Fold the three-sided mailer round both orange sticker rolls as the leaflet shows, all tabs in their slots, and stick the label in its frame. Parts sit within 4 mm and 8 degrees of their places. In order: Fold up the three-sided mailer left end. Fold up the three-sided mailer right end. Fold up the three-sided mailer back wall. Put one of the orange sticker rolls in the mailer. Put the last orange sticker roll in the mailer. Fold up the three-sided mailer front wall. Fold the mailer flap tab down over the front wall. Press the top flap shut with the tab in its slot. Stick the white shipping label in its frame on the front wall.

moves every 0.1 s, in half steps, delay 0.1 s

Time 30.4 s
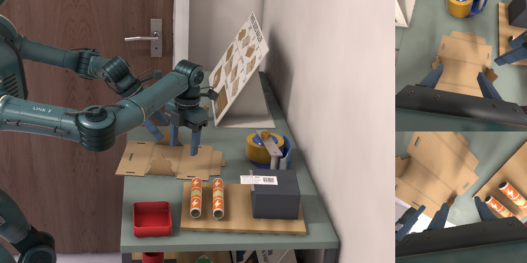C527 R498709628495600502580505440061e448668574 L482709656561579496491502400084e420687725

R536530497502440502500 L505536473498502480511
R538542496502440500500 L505540476498502482500e495512497
R536546495502444500503 L506540480499500486500e502498498
R522532496502464500500 L504526491500500492500e504490501
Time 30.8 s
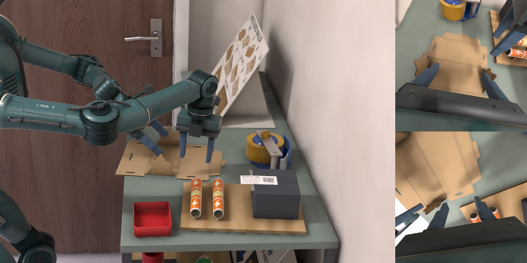C527 R505717628493600501598507481061e449668581 L483717651572569495491502400100e418692724

R508512500 L502510498e504488501
Le503490504
hold
hold
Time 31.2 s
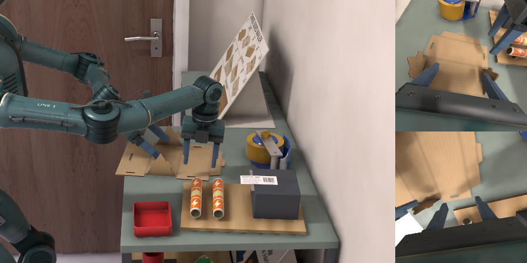C527 R507719628493600501599507491064e449669585 L483719650574567495491503400100e419690724

hold
hold
R500500500500498500500
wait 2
R500518500 L503518504
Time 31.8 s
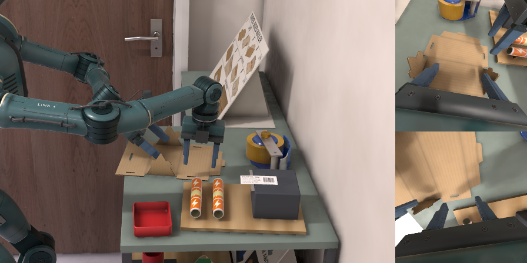C527 R507719627493600501599507492064e449669585 L483719650574567495491503400100e419690724

R500538502 L504534507500498500500
R498546502 L503538505
R496540503 L500532502
R496530501 L500528498e496504503
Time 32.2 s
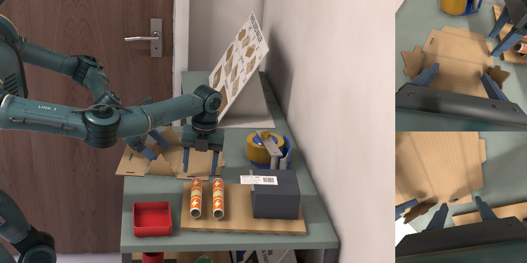C527 R507728628493600501599507492064e449673585 L484727651574567496492503400100e417693724

R498520500 L500522500e500496502
R494512499 L498520502e500498502
R490506500 Le500502500
R490502500
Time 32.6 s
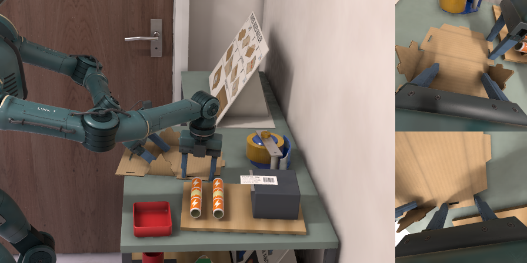C527 R506730628494600501600506492064e448674584 L484727651575566494492501400100e417692725

R492500500
R492496502
R494490501
R495484503
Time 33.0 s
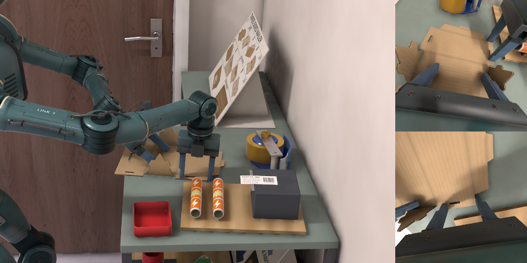C527 R505729628494600500600506492065e448674582 L484727650575566494492501400100e418692725

R493478504
R489472504
R486468503
R482464504
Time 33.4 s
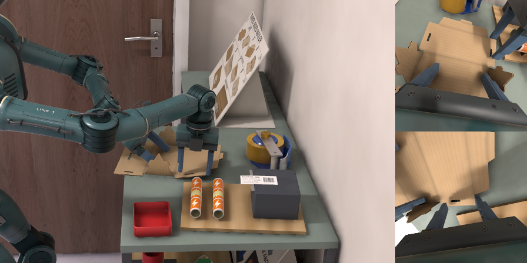C527 R504725628494600500599506492065e448672581 L484727650575566494492501400100e418692725

R482466504
R501492504501498504500
R521520502
R524540499499500506500
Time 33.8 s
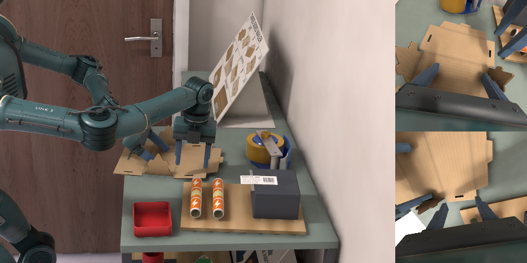C527 R503721628493600501599507492064e448670579 L484727651575566494492501400100e417692725

R518546496501500506500
R508538498501500506500
R504526499
R502514502
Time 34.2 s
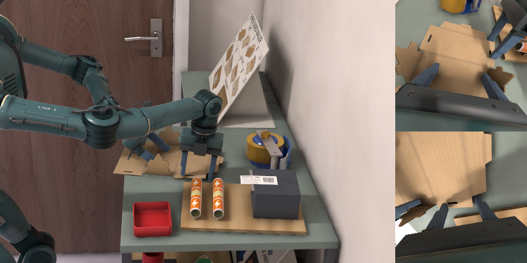C527 R506729628489599501599511492064e448673586 L484727651575566494492501400100e417692725

hold
hold
R492502502
R486496503500502502500
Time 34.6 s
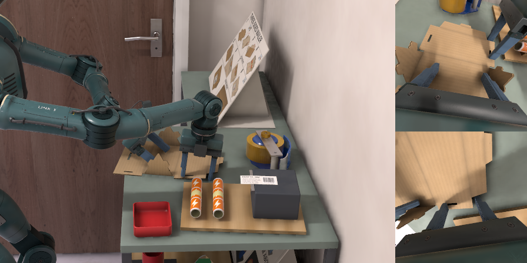C527 R506729628490599501599510492064e448673587 L484727651575566494492501400100e417692725

R486484501
R490472500502502498500
R482462502504500497500
R474452503507500496490
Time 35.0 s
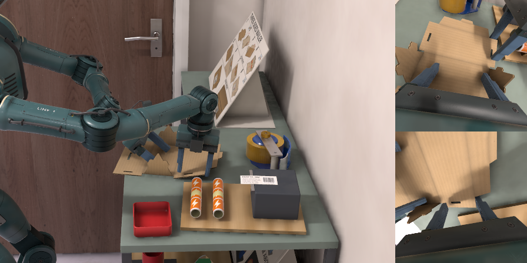C527 R503725628491600502599509491065e448673582 L484727651575566494492501400100e417692725

R468450505516500497500
R464454505524500497477
R458462505530498498500
R452468504531498500479
